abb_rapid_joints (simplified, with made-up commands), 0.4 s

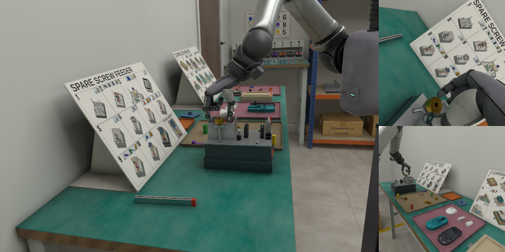R joints 143 3 45 104 -80 -53 102, 492 44 143, -1 -1 -100, 97 -25 0, 19, tips 13 18 104, 12 61 106, 5 37 62, -8 33 55. Torso joints 688. Base. Camera 614 802 369, -6 -95 -30, -99 8 -6
MoveAbsJ [142.7,2.7,45.4,104.5,-80.3,-53.5,102.2], v10, fine, tool0;
g_MoveTo 18.7;
Set_thumb [12.7,17.6,104.5];
Set_index [12.5,61.3,105.7];
Set_middle [4.8,36.7,62.3];
Set_ring [-8.1,33.5,55.1];
Set_torso [688.5];
Set_base [0.0,0.0,0.0];

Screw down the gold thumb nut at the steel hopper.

MoveAbsJ [132.6,25.0,51.3,108.0,-80.2,-33.0,38.1], v300, fine, tool0;
g_MoveTo 18.6;
Set_thumb [12.9,17.9,104.5];
Set_index [12.4,60.6,105.6];
Set_middle [4.7,36.8,62.6];
Set_ring [-8.2,33.9,54.7];
